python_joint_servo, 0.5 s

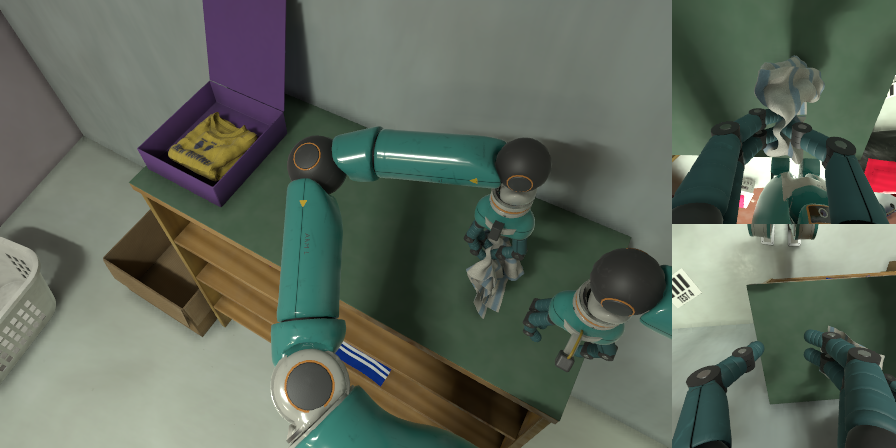R joints 145 53 -70 115 117 -94 2, 375 -15 1000, 9 5 -99, -8 100 4, 44, tips 0 -31 146, 12 30 147, -12 30 147. L joints 133 68 -71 107 -68 100 -14, 469 140 968, 1 -1 -100, 8 -100 1, 0, tips 0 4 141, 12 -8 145, -12 -7 145. Torso joints 323. Base. Camera -26 42 1758, 41 37 -83, 61 -79 -6
right.servo_j([2.532, 0.926, -1.220, 2.002, 2.049, -1.633, 0.041])
right.gripper.move(0.044)
right.move_thumb(0.000, -0.031, 0.146)
right.move_index(0.012, 0.030, 0.147)
right.move_middle(-0.012, 0.030, 0.147)
left.servo_j([2.318, 1.192, -1.238, 1.865, -1.183, 1.749, -0.248])
left.gripper.move(0.000)
left.move_thumb(0.000, 0.004, 0.141)
left.move_index(0.012, -0.008, 0.145)
left.move_middle(-0.012, -0.007, 0.145)
torso.move(0.323)
base.move(0.000, 0.000, 0.000)

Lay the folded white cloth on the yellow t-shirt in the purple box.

left.servo_j([2.370, 1.182, -1.226, 1.813, -1.145, 1.803, -0.252])
left.move_thumb(0.000, -0.016, 0.129)
left.move_index(0.012, 0.011, 0.135)
left.move_middle(-0.012, 0.010, 0.135)
